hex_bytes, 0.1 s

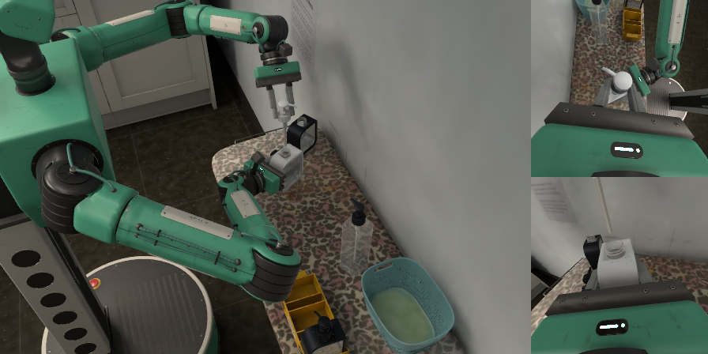R 0 1031 1045, 68 20 71, 72 0 -69, 50. L -6 861 1049, 12 76 -64, -98 -1 -20, 31. Base. Camera 1882, -4 72 69, 100 6 0

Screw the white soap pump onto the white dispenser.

800800800800800800A3C800800800800800800CDD800800800
